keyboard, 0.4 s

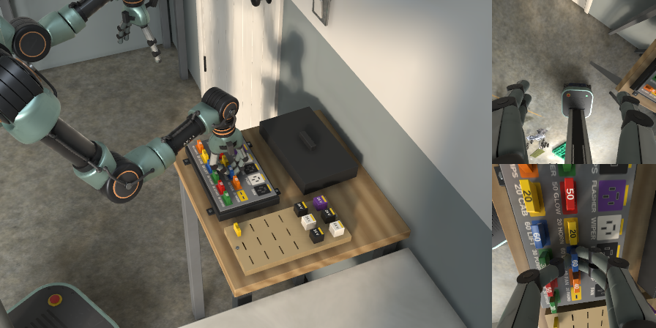R -34 1211 1182, 9 99 4, 93 -10 36, 3, tips 0 -10 144, 12 10 146, -12 10 146. L -298 1048 1512, 0 100 0, 75 0 -66, 126, tips 0 75 145, 12 -74 147, -12 -74 147. Base. Camera 1243, 1 71 70, 100 -1 0

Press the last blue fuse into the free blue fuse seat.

R> r16 s1 z6 thumb 0 -8 3 index 0 7 1 middle 0 7 2
